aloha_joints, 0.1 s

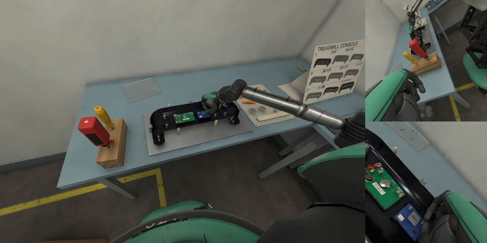R joints 47 63 -59 100 54 -46 24, 530 -271 18, -1 0 -100, 96 27 -1, 0, tips 17 35 106, 19 54 108, 7 45 62, -10 43 56, -22 42 51. L joints 43 108 -45 98 141 -78 -87, 342 460 223, -1 0 -100, -26 97 0, 16, tips 17 -25 107, 17 -68 108, 6 -43 74, -10 -41 66, -21 -39 59. Torso joints 274. Base. Head -15 47. Camera 117 -20 515, 59 -18 -79, -25 -97 2
[0.746, 1.893, -0.793, 1.706, 2.464, -1.363, -1.524, 0.16, 0.017, -0.025, 0.107, 0.017, -0.068, 0.108, 0.006, -0.043, 0.074, -0.010, -0.041, 0.066, -0.021, -0.039, 0.059, 0.822, 1.092, -1.034, 1.744, 0.935, -0.808, 0.420, 0.00, 0.017, 0.035, 0.106, 0.019, 0.054, 0.108, 0.007, 0.045, 0.062, -0.010, 0.043, 0.056, -0.022, 0.042, 0.051, 0.274, 0.000, 0.000, 0.000, -0.258, 0.815]

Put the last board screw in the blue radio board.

[0.746, 1.893, -0.793, 1.706, 2.464, -1.363, -1.524, 0.16, 0.017, -0.025, 0.107, 0.017, -0.068, 0.108, 0.006, -0.043, 0.074, -0.010, -0.041, 0.066, -0.021, -0.039, 0.059, 0.818, 1.088, -1.036, 1.737, 0.931, -0.802, 0.420, 0.01, 0.018, 0.040, 0.103, 0.020, 0.049, 0.105, 0.007, 0.045, 0.062, -0.011, 0.043, 0.056, -0.021, 0.041, 0.051, 0.274, 0.000, 0.000, 0.000, -0.258, 0.815]
